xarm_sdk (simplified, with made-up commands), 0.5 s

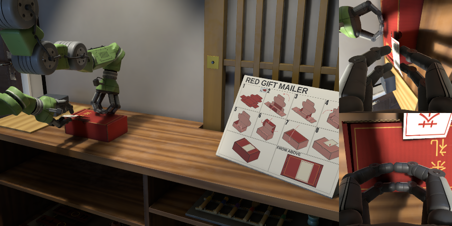R 538 -119 73, -36 1 -93, 0 100 1, 0, tips 18 -9 130, 18 4 130, -18 6 126, -18 -7 126. L 378 -70 113, 89 0 -45, -45 1 -89, 13, tips 19 13 147, 18 -16 147, -18 -13 147, -18 15 147. Base. Camera -675 -1100 572, 83 46 -31, 48 -88 -2
right.set_servo_cartesian([537.8, -119.3, 73.0, 179.7, -21.0, -179.9])
right.set_gripper_position(0)
right.move_thumb(18.1, -8.9, 130.3)
right.move_index(18.4, 4.1, 130.3)
right.move_middle(-18.4, 6.1, 126.3)
right.move_ring(-18.4, -6.7, 126.1)
left.set_servo_cartesian([377.8, -69.7, 112.6, -116.9, 0.3, -90.0])
left.set_gripper_position(88)
left.move_thumb(18.6, 13.4, 146.6)
left.move_index(18.4, -15.6, 146.8)
left.move_middle(-18.4, -13.4, 147.0)
left.move_ring(-18.4, 14.7, 147.0)
base.move(0.0, 0.0, 0.0)

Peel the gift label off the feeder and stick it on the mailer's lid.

right.set_servo_cartesian([534.5, -120.5, 66.2, 179.7, -22.1, -180.0])
right.set_gripper_position(1)
right.move_thumb(18.1, -6.8, 128.8)
right.move_index(18.4, 1.7, 129.3)
right.move_middle(-18.4, 8.6, 129.3)
right.move_ring(-18.4, -9.4, 129.2)
left.set_servo_cartesian([378.5, -70.0, 112.2, -116.9, 0.4, -90.0])
left.set_gripper_position(0)
left.move_thumb(18.6, 5.3, 146.6)
left.move_index(18.4, -6.0, 146.9)
left.move_middle(-18.4, -4.5, 147.1)
left.move_ring(-18.4, 14.9, 146.5)
base.move(-0.1, -0.2, 0.0)
